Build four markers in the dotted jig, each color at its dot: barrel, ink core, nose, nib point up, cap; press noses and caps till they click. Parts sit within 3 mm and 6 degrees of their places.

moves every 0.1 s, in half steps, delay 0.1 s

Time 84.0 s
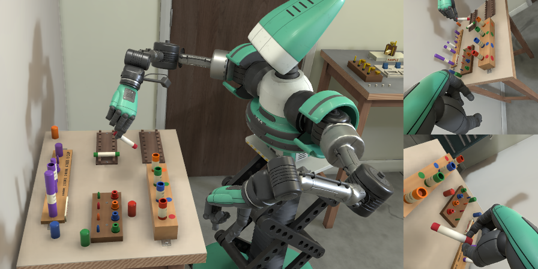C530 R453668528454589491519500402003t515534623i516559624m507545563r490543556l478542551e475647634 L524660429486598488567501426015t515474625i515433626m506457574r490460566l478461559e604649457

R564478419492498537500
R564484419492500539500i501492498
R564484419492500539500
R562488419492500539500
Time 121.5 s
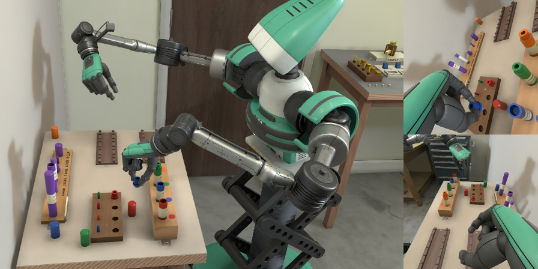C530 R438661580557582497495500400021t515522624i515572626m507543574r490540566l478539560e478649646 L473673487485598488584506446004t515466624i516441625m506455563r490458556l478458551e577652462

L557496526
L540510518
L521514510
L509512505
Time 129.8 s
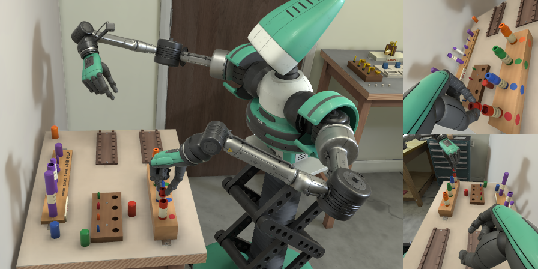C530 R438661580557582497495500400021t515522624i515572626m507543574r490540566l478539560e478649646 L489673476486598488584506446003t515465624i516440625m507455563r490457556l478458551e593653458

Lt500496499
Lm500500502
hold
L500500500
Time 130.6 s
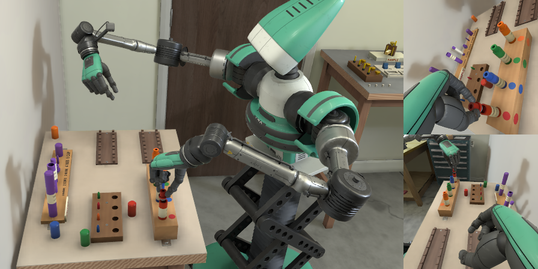C530 R438661580557582497495500400021t515522624i515572626m507543574r490540566l478539560e478649646 L489675476486598488584506446003t515466624i516440625m507456566r490458559l479459553e594653458

L502516500498500504500
L504518502497500506500
L504522502497500506500
L502524502
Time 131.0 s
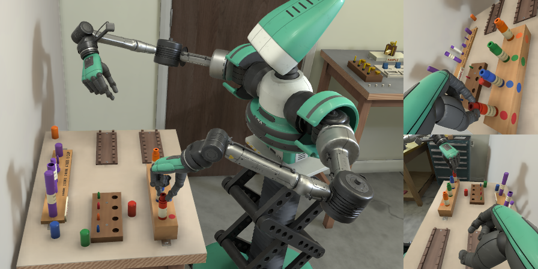C530 R438661580557582497495500400021t515522624i515572626m507543574r490540566l478539560e478649646 L490678476484598487584507446003t515466624i516440625m507456566r490458559l479459553e596654458

L502528500t502494498i501506498
L500534498i501508498
Lt502493498m500500499r499500499l500499499
Lt502492498i501510497m500500498r499500498
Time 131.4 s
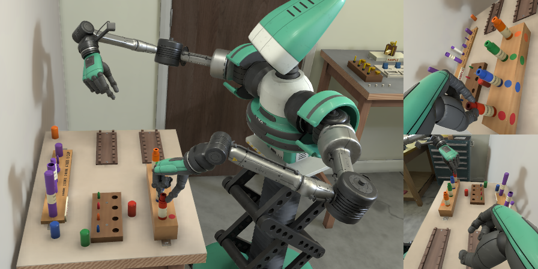C530 R439661581556582497495500400021t515522624i515572626m507543574r490540566l478539560e478649646 L490679477481597486584509446002t513464623i516440625m507456566r490458559l479459553e598655458

Lt503491498i502511497m500500497l500499498
L500530496i502512496r500499498
L500528496l500500499
L500516496m500499499
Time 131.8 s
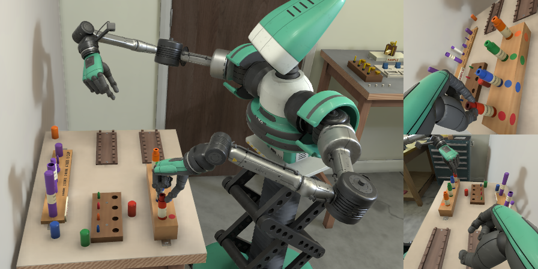C530 R439661581557582497495500400021t515522624i515572626m507543574r490540566l478539560e478649646 L490679477480597486584509446001t513463623i515439625m507456563r490457557l478458551e598655457

L498504496t502493499i501509498
L498502496t501498499i501503499m500500501
L498502498t500500499i500499500m500501501
L500500498t500501500i500498500
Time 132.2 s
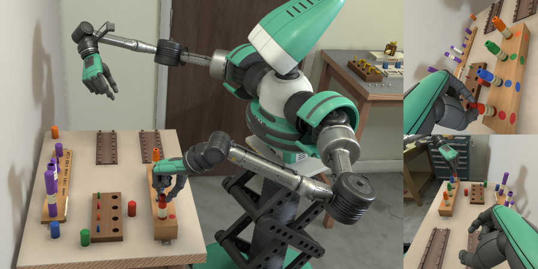C530 R438661581557582497495500400021t515522624i515572626m507543574r490540566l478539560e478649646 L490679477482597486584508446002t513464623i516439625m507455563r490457556l478458551e597655457

L500496498t499502500i499498500
L500482498t500503500i500498500
L496468500t500501500i500499500
L482464502498494500500t500501500i500501500m500500502r500501502l500500501
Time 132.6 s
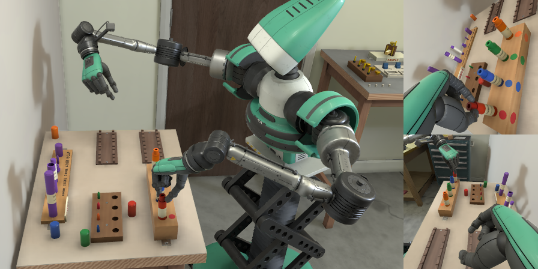C530 R438661580557582497495500400021t515522624i515572626m507543574r490540566l478539560e478649646 L490678476482598487584508446005t513466623i515437625m507456564r490457556l478458551e596655458

L462470504496488502500t501502501i500501500m500501505r500500504l501501504e464482504
L440480505494482503500t502503501m500501504r500501504l500501503
L422488505494478503500m499500507r500503504l501502505
L408498506494474505500r500503504l500500503
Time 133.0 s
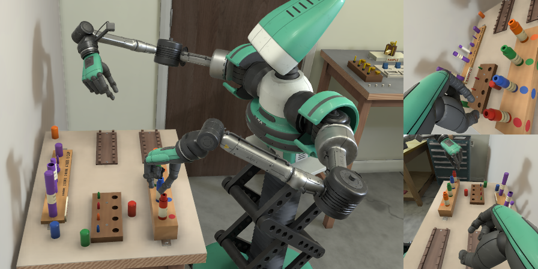C530 R438661581557582497495500400021t515522624i515572626m507543574r490540566l478539560e478649646 L481671477483597483588507453007t514468624i515437625m507457568r490458560l478459554e585651459

L402508507492472505500m500500505r500501504l500500503
L402522509492472505500m500500502r500499503l500500502
L406534508492472505500t500501500m500500502r500500502
L414552507493472507500r500500502
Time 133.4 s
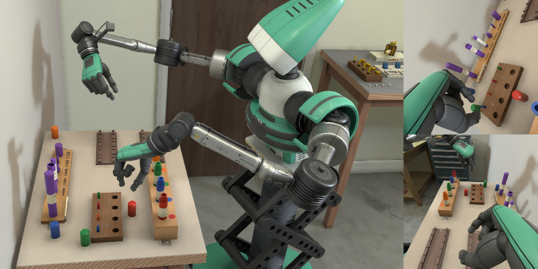C530 R438661580557582497495500400021t515522624i515572626m507543574r490540566l478539560e478649646 L461674477485596476595508471007t515469624i516437625m506457573r490459564l478460558e568651465

L426566504493472507500l501500501
L448572504493474507500e463518526
L468568503494478505500
L486556502496484504500l500501501
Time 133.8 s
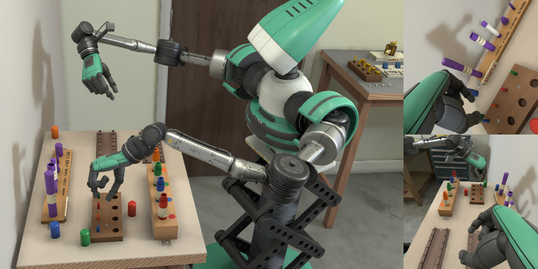C530 R438661581557582497495500400021t515522624i515572626m507543574r490540566l478539560e478649646 L449684478487594470599509487008t515470624i516437625m506457574r490460566l479460559e560654470

L494542501496488502500
L498522500
L500508500
L502502500
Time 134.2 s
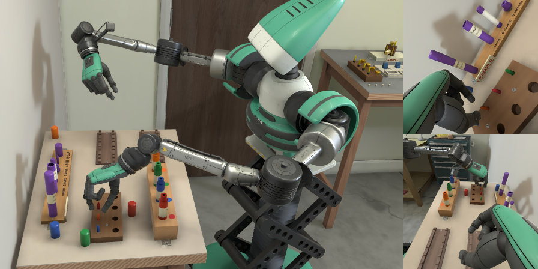C530 R438661580557582497495500400021t515522624i515572626m507543574r490540566l478539560e478649646 L447693478488593466599511495008t515470624i516437625m506457574r490460566l478461560e558657472

hold
hold
hold
L500514500
L502528500t500498500i500502500
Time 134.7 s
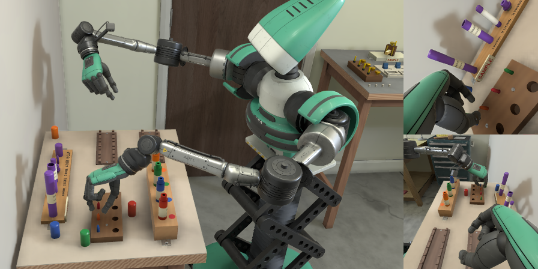C530 R438661580557582497495500400021t515522624i515572626m507543574r490540566l478539560e478649646 L447694478488593466599511495008t515470624i516437625m506457574r490460566l478461560e558657472

L502532500t501498500
L500520500500500502500t501494498i501506498m500500498r500500498l501500498
L500510502t500499500i499500500m500499500r500500501l501500500
Lt500497499i500503499m500500499r500500499l500500499
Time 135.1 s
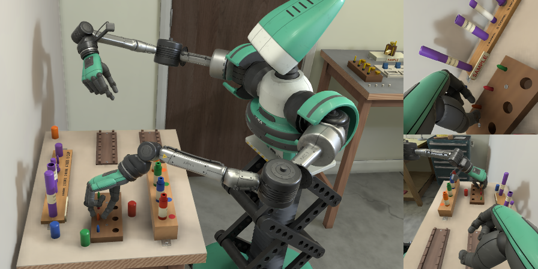C530 R438661580557582497495500400021t515522624i515572626m507543574r490540566l478539560e478649646 L447699478488593466599511495004t515467624i516440625m506457574r490460566l479461559e559659472

Lt500495499i500506499m500500498r500500498l500499498
Lt500501501i500500501m500500501r500500501l500500501
Lt500499501i500501501r500500501l500500501
Lt500502500i500499500
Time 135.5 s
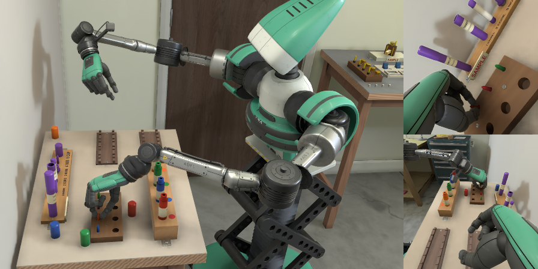C530 R438661581557582497495500400021t515522624i515572626m507543574r490540566l478539560e478649646 L447699478488593466599511495000t515464623i516443625m506456572r490460564l479461558e559660472

Lt500494499i501507498m500500499r500500498l500500499
Lt500499500i500502500m500501500r500500501l501500500
Lt500500501i500500501r500500501
Lt500499500i500501500r500500501
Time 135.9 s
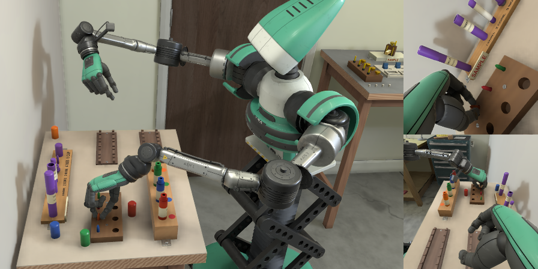C530 R438661581557582497495500400021t515522624i515572626m507543574r490540566l478539560e478649646 L447699478488593466599511495000t515464624i516444625m506457574r490460566l479461559e559660472

Lt501494498i501505498m500500498r500500497l500500498
Lt501491496i501509496m500500497
L500496500t501491497m500500497r500500497l501500497
L500490500t501490497i502509497m500500497r500500497l501499497
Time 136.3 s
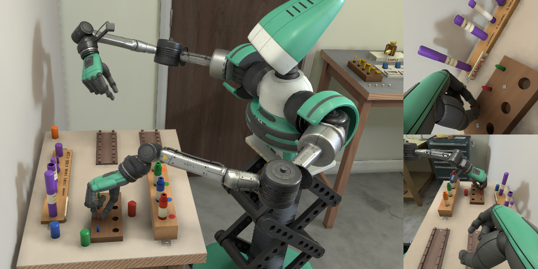C530 R438661580557582497495500400021t515522624i515572626m507543574r490540566l478539560e478649646 L447699478488593466599511495000t515463623i516445625m506457572r490460564l479461558e559660472

L500480500m500500497r500500497
L502470500m500500497r500500497l500500498
L504456504i501509497m500500497r500500497l500500498
L507444511t501495499i500505498m500500497l500500498e500472498
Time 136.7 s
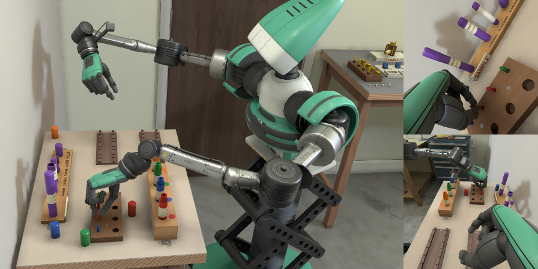C530 R438661580557582497495500400021t515522624i515572626m507543574r490540566l478539560e478649646 L447696478488593466599511495000t515462623i517445625m506457569r490460561l479460555e559658472

L517434526t501498500i500502499m500500497r500499498l500499498e504466496
L527430541m500499498l500499499
L539432560m500499500r499498500l500499500
L548436571t501495498i500504499
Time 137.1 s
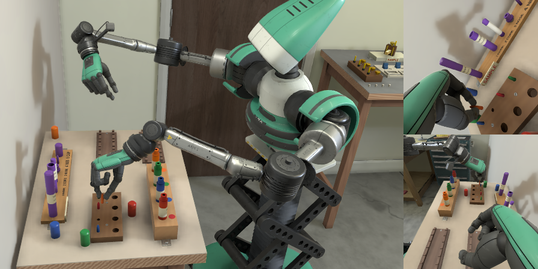C530 R438661581557582497495500400021t515522624i515572626m507543574r490540566l478539560e478648646 L451682484487593466599512495000t515463624i517445625m506456565r490459558l479459552e560651471

L553446579t501494498i500505499
L555454582t502493498i501506498m500500499r500499499l500500499
L558462586t501493498i501508497m500499498r500499498e496476502
L558468590t502491497i502509496l500499499e494474505
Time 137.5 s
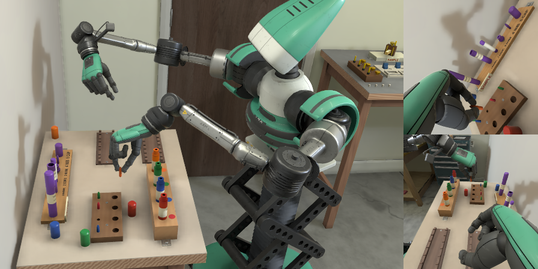C530 R438661580557582497495500400021t515522624i515572626m507543574r490540566l478539560e478648646 L460672498487593466599512495000t515462624i516445625m506456566r490458558l478459553e561649470

L558476590m500500498l500499499
L558480590500500498500t502490497i501508497r500499499
L555488582m500500499
L546496571
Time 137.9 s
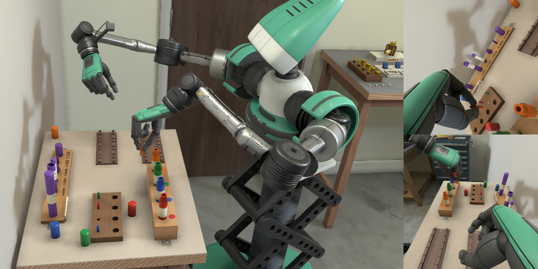C530 R438661581557582497495500400021t515522624i515572626m507543574r490540566l478539560e478649646 L473666518487593466599512495000t515462624i517446624m507455563r490457556l478458551e558644472

L534506551
L522512534
L512512515t501493498i501508498
L505508506t501496499i501504499
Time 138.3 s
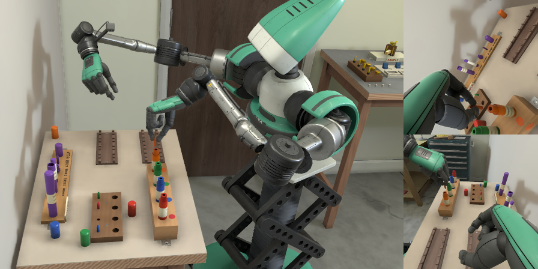C530 R438661581557582497495500400021t515522624i515572626m507543574r490540566l478539560e478649646 L479667528487593466599512495000t515462624i516445625m507455563r490457556l478458551e556644474

L500504500t501497499i500503499m500501501r500501501l501501501
Lm500501502r500501502l501501502
Lm500501503
Lr500501502
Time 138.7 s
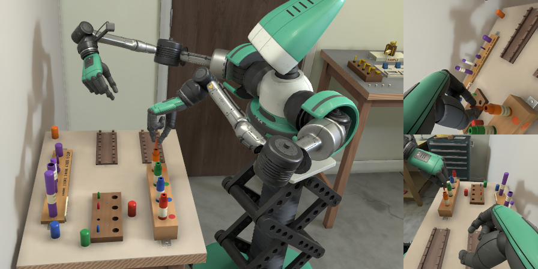C530 R438661580557582497495500400021t515522624i515572626m507543574r490540566l478539560e478649646 L479669528488593466599511495000t515463624i516445625m507456564r490458557l478459552e556644474

hold
L500498502
L500500504
L500506504
L500512502
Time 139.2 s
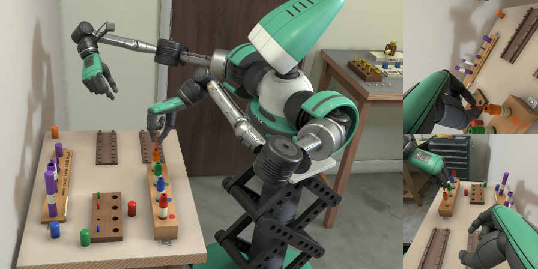C530 R438661581557582497495500400021t515522624i515572626m507543574r490540566l478539560e478649646 L479669529488593466599511495000t515463624i516445625m507456566r490459559l479459553e555644474

L502516500e502498500
L502516500e504498498
L502512500e502502498
L500506500
